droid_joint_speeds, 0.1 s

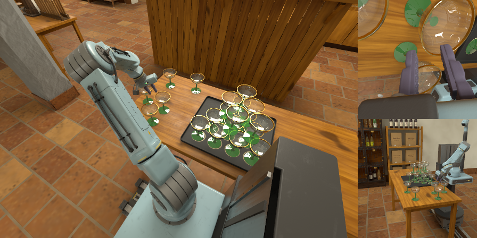R joints 14 49 -41 89 -9 67 -10, 439 -393 149, -34 -19 -92, -80 -46 39, 27. Torso joints 462. Base. Camera -23 117 705, 31 -57 -76, -88 -48 0

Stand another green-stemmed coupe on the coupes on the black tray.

[0.05, 0.12, 0.06, 0.13, 0.15, -0.30, 0.08, 0.62, 0.000, 0.000, 0.000, 0.00]
